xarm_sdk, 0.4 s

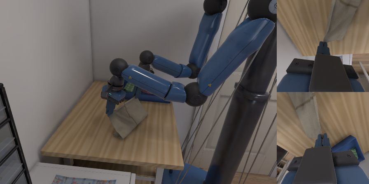R 460 -83 113, 19 2 -98, 85 -51 16, 7. L 580 116 126, 18 -7 -98, -85 50 -19, 2. Base. Camera 480 828 583, -3 -90 -44, -100 0 6
right.set_servo_cartesian([460.2, -83.0, 112.9, 170.9, -6.5, 59.9])
right.set_gripper_position(63)
left.set_servo_cartesian([579.9, 115.8, 125.7, -169.1, 2.0, -120.1])
left.set_gripper_position(18)
base.move(0.0, 0.0, 0.0)

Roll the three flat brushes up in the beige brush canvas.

right.set_servo_cartesian([474.7, -91.4, 95.9, 172.3, -5.1, 59.8])
right.set_gripper_position(46)
left.set_servo_cartesian([596.5, 105.5, 105.6, -170.7, 1.5, -120.2])
left.set_gripper_position(27)
base.move(-0.1, 0.0, 0.0)
